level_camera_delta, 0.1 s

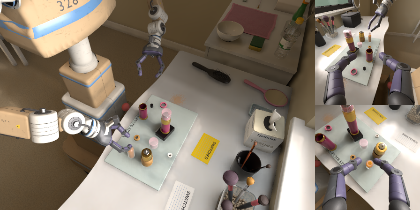R -101 717 388, 63 76 15, 23 0 -97, 28, tips 0 -23 146, 0 22 147. L -29 668 686, -14 34 -93, -99 0 15, 55, tips 0 37 146, 0 -35 147. Base. Camera 839, 1 79 61, 100 -1 0

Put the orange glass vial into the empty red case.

R502507492499503505501t500500500i500500500 L500500500500500500501t500500500i500500500 B500500500
